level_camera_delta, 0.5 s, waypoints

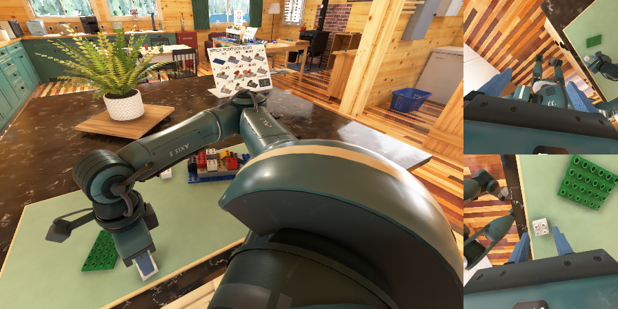R -175 397 217, 0 100 0, -60 0 80, 46. L -326 -28 -110, 0 100 0, 44 0 90, 110. Base. Head -64 35. Camera 459, 0 57 82, 100 0 0

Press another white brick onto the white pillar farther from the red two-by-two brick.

R499526500500498500500 L500500500 B500500500
